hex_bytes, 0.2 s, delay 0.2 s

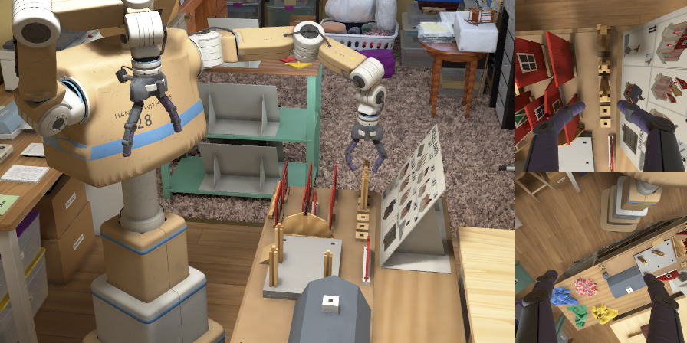R -230 646 1403, 0 100 0, 62 0 78, 126, tips 0 -74 146, 0 74 147. L 308 1013 1967, -3 100 -1, 99 3 -16, 48, tips 0 32 145, 0 -32 146. Base. Camera 1181, -1 46 89, 100 1 0

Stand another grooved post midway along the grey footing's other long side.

7FF7FB8018008008000008008008008008008008008008008008008009EB800800800800800800800800800
